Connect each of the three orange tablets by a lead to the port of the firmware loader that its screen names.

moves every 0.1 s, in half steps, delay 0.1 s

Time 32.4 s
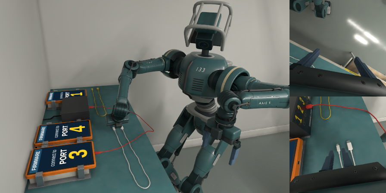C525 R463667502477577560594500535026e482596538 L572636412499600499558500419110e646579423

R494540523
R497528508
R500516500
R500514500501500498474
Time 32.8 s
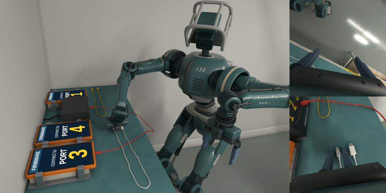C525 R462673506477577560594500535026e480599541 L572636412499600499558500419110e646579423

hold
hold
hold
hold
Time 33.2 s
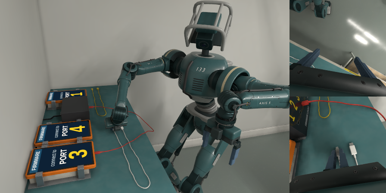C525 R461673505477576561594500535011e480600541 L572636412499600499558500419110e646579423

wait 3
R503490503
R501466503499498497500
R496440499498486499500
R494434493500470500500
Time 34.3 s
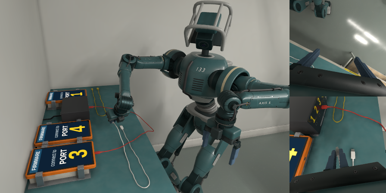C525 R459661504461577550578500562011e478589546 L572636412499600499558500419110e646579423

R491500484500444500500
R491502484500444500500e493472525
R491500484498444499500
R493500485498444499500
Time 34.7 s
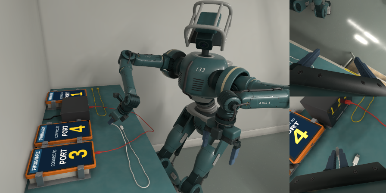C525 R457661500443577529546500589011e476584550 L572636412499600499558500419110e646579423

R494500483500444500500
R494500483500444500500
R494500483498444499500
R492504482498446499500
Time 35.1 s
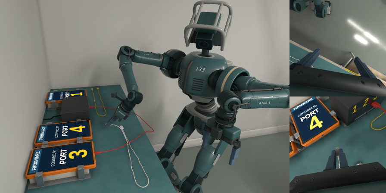C525 R456661497436577503505500600011e474580558 L572636412499600499558500419110e646579423

R476510478500456500500
R460514477500470500500e488524527
R458512482498486499500e490524522
R467506490498496499500e495516507
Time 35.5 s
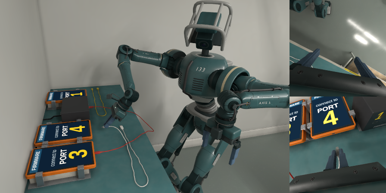C525 R451662492439577483472500596011e471582566 L572636412499600499558500419110e646579423

R479502494
R484502496
R491500497
R494500498
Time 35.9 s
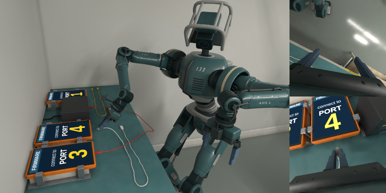C525 R445663491439577481471500596011e470584567 L572636412499600499558500419110e646579423

hold
R498500499
hold
hold
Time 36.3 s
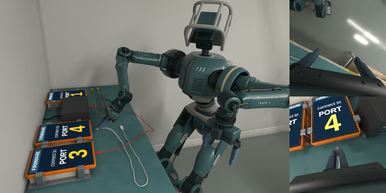C525 R444663490439577481471500596011e471584567 L572636412499600499558500419110e646579423

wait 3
R491494497
R481490495
R477492494
R481498495
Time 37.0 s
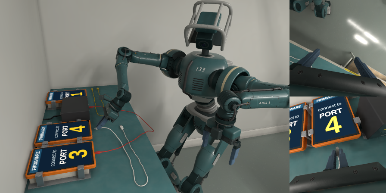C525 R442662490439577481471500596011e471584567 L572636412499600499558500419110e646579423

R483500494
R483500494
R483498494
R481498495
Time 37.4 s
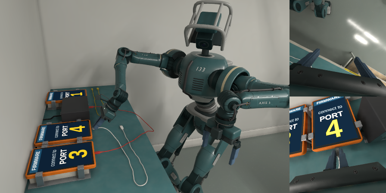C525 R439662489440578481471500596011e471585566 L572636412499600499558500419110e646579423

R481498495499500504500
hold
hold
hold
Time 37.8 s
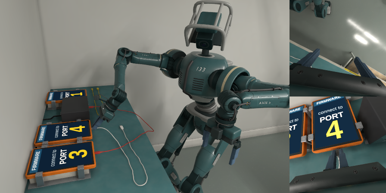C525 R438662488440578481471500596011e471585566 L572636412499600499558500419110e646579423

R496498499
R502498501
R504498501
hold
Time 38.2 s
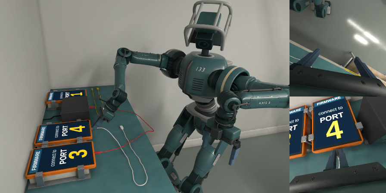C525 R438662488439577481471500596011e470585566 L572636412499600499558500419110e646579423

hold
R502498501500500500518
hold
hold
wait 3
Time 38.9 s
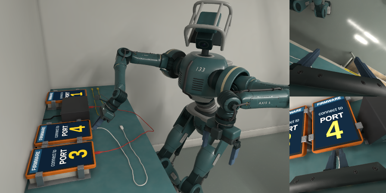C525 R438662488439577481471500596012e470585566 L572636412499600499558500419110e646579423

hold
hold
hold
hold
R517480506
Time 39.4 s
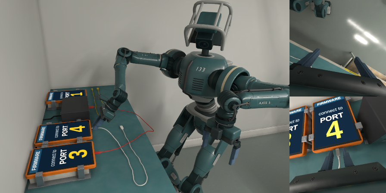C525 R438662488439577481471500596029e470585566 L572636412499600499558500419110e646579423

R534462511500504500500e505470504
R550456514500520500500e510464489
R556464516502538501500
R550482514502552501500
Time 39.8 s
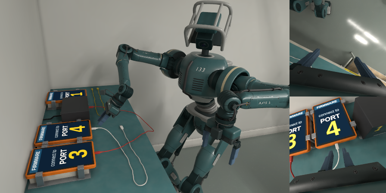C525 R446654491437577487480501598029e471580566 L572636412499600499558500419110e646579423

R543498511503558499500
R541506511501560498500
R541506509500560500500
R541506509502558501500
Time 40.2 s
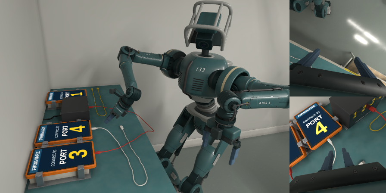C525 R456654493438577514523501597029e475581555 L572636412499600499558500419110e646579423

R544506508502558501500
R544506508502560501500
R545506506500560500500
R547506507500558500500e525506460
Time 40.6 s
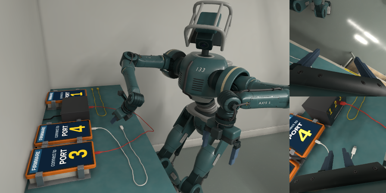C525 R465655495450577540563500578029e479586544 L572636412499600499558500419110e646579423

R546508508500556500500e530488460
R539510510500552500500e523494468
R530514511500544500500e510508484
R517520517501528498500
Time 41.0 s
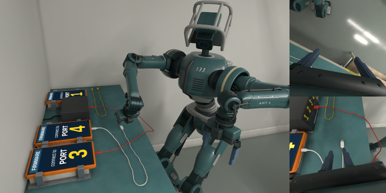C525 R475657497470577556588500547029e485586536 L572636412499600499558500419110e646579423

R504524518501514498500
R496520516
R497514509
R498508506
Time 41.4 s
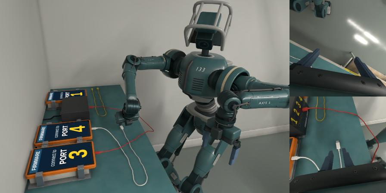C525 R475661500476577559593499538029e484589537 L572636412499600499558500419110e646579423

R499504504
R499502502
hold
hold
R493516519500502500500
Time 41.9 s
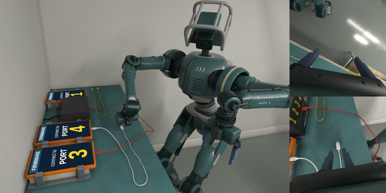C525 R475662501476577559593499538029e483589537 L572636412499600499558500419110e646579423

R487532536
R484542539500502500500
R488544532500502500500
R493538519
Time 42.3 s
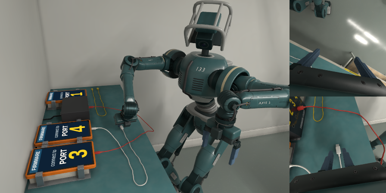C525 R473668507477577560593499537029e480591541 L572636412499600499558500419110e646579423

R497528508
R500514500
R500512500500500500472
hold
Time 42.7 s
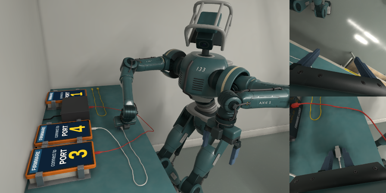C525 R472673509477576560593500536029e480594542 L572636412499600499558500419110e646579423

hold
hold
hold
hold
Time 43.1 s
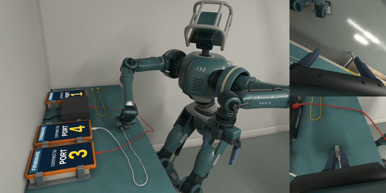C525 R472673509476576560593500536015e480594541 L572636412499600499558500419110e646579423

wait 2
R499488502
R498462506499498497500
R486438520498486499500
R475434540500472500500
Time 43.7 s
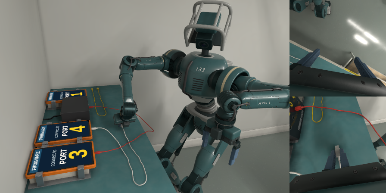C525 R471668510476577559593500538015e479591543 L572636412499600499558500419110e646579423

R459456559500458500500
R450484571500448500500
R448496577500444500500
R449498575500444500500e476490613
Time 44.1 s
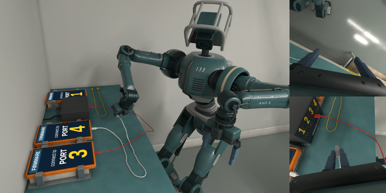C525 R462660523457577547575500567015e474580558 L572636412499600499558500419110e646579423

R450498573500444500500e478516630
R450498573500444500500e488526649
R452498572500442500500e504532661
R453496570500442500500e524546667
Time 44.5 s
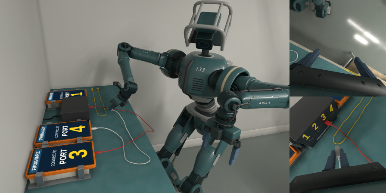C525 R451659539442577526540500591015e469581587 L572636412499600500558500419110e646579423

R453496570500442500500e547552673
R453498570497444501500e571550667
R453498570497444501500
R450500567499444502500
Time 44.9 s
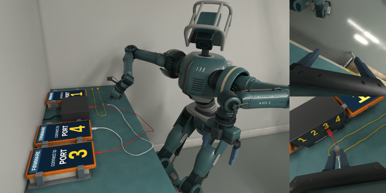C525 R441659555437577499499501600015e479591623 L572636412499600499558500419110e646579423

R444514548499456502500
R440528525499472502500
R450526503
R466514494500496500500
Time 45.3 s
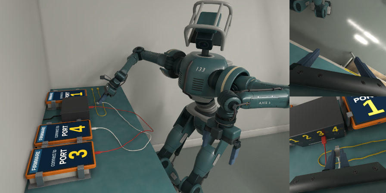C525 R429662564439577481471500596015e492597640 L572636412499600499558500419110e646579423

R479504492
R486502497
R491500497
R494500498
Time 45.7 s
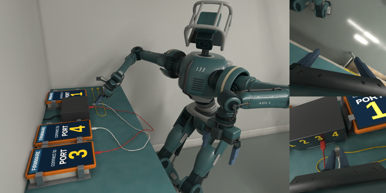C525 R424664562439577481470501596015e489596637 L572636412499600499558500419110e646579423

R496500499
hold
hold
hold
R489498502
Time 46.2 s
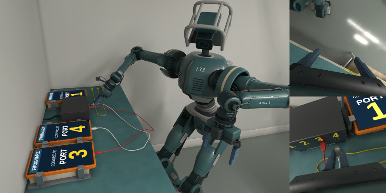C525 R424663562439577481470501596015e489596636 L572636412499600499558500419110e646579423

R478494502
R477494500500502500500
R480496497
R482498496
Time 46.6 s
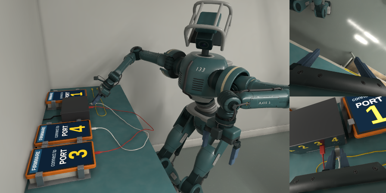C525 R420663562439577481471501596015e488596635 L572636412499600499558500419110e646579423

R484500496
R486502497
R482502496
R479502494
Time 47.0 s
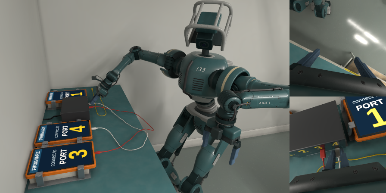C525 R418662562439577481471501596015e486595634 L572636412499600499558500419110e646579423

R479502494
R482502496
hold
hold
